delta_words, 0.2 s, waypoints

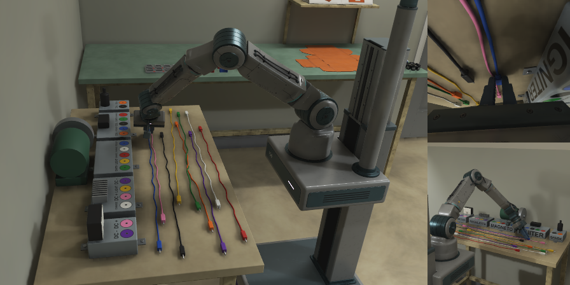R -210 759 1482, -11 79 61, -99 -4 -13, 11. Base. Camera 1580, 2 48 88, 100 -5 0

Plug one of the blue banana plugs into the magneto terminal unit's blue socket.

R right 2 up 21 near 9 tipnear 6 cw 5 tipleft 4 close 11 B500500500
